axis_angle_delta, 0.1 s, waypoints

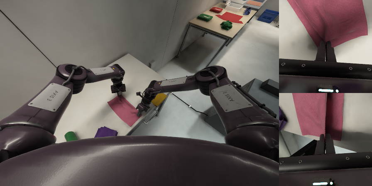R 378 6 912, -39 38 -84, 60 -59 -54, 2. L 550 176 914, -9 8 -99, -23 97 10, 2. Base. Head 0 58. Camera 127 0 1641, 52 0 -85, 0 -100 0

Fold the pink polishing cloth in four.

right position: 0.1 -0.4 -0.7; rotation: 0.67 0.73 0.13 1.7; gripper: 0.2
left position: 0.0 -0.3 -0.9; rotation: -0.29 -0.23 -0.93 5.1; gripper: 0.3
base: 0.0 0.0 0.0
head: 0.0 -0.9
